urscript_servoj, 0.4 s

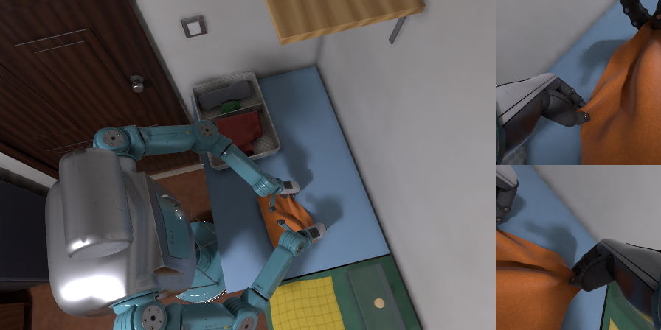R joints 41 18 -48 75 14 -58 39, 581 -138 846, 4 0 -100, 100 7 4, 2, tips 13 35 125, 20 51 125, 5 52 126. L joints 61 11 -91 65 26 -57 75, 554 48 818, -3 0 -100, -100 0 3, 11, tips 16 -31 126, 21 -56 126, 4 -57 126. Torso joints 383. Base. Camera 363 -256 2044, 5 37 -93, 95 -32 -7
servoj([0.7099, 0.3127, -0.8327, 1.3011, 0.2385, -1.0115, 0.6864]) # right
rq_move(250) # right
set_thumb([0.013, 0.035, 0.125]) # right
set_index([0.020, 0.051, 0.125]) # right
set_middle([0.005, 0.052, 0.126]) # right
servoj([1.0708, 0.1975, -1.5799, 1.1396, 0.4599, -0.9876, 1.3173]) # left
rq_move(226) # left
set_thumb([0.016, -0.031, 0.126]) # left
set_index([0.021, -0.056, 0.126]) # left
set_middle([0.004, -0.057, 0.126]) # left
set_torso([0.383])
set_base([0.000, 0.000, 0.0000])

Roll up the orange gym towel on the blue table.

servoj([0.7105, 0.3125, -0.8324, 1.3003, 0.2386, -1.0112, 0.6863]) # right
rq_move(255) # right
set_thumb([0.018, 0.065, 0.112]) # right
set_index([0.019, 0.033, 0.117]) # right
set_middle([0.005, 0.041, 0.120]) # right
servoj([1.0660, 0.1944, -1.5820, 1.1348, 0.4624, -0.9879, 1.3168]) # left
rq_move(255) # left
set_thumb([0.018, -0.063, 0.112]) # left
set_index([0.019, -0.036, 0.118]) # left
set_middle([0.005, -0.046, 0.121]) # left
